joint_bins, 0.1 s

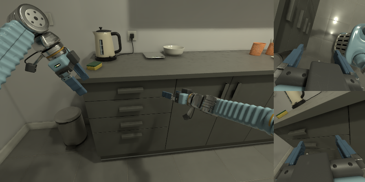R joints 59 14 54 106 83 18 -108, 642 -270 65, 88 40 -24, 35 -91 -24, 94. L joints 0 25 38 44 -17 106 -59, 509 141 215, 15 -41 -90, -99 -11 -12, 94. Torso joints 251. Camera 63 -11 421, 87 -10 -49, -11 -99 0

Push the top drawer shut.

128 127 128 129 128 128 129 255 128 128 128 128 128 128 128 255 128
